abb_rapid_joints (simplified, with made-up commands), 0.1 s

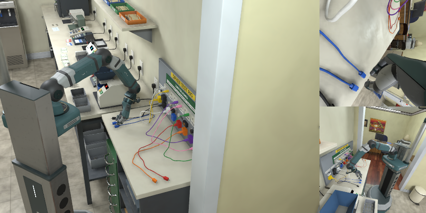R joints 11 70 76 75 111, 483 -56 864, -25 62 -74, -74 -61 -26, 13, tips 15 27 124, 16 66 125, 6 44 74. Torso joints 769. Base. Camera -946 -1194 2007, 75 44 -50, 50 -86 0
MoveAbsJ [11.0,70.4,75.8,75.4,111.0], v10, fine, tool0;
g_MoveTo 12.7;
Set_thumb [14.7,27.4,124.1];
Set_index [15.6,66.3,125.4];
Set_middle [6.5,43.9,74.0];
Set_torso [768.9];
Set_base [0.0,0.0,0.0];

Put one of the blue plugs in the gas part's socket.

MoveAbsJ [11.0,70.8,75.5,75.2,111.0], v20, fine, tool0;
Set_thumb [14.9,27.5,124.1];
Set_index [15.4,66.5,125.3];
Set_middle [6.5,43.9,74.2];
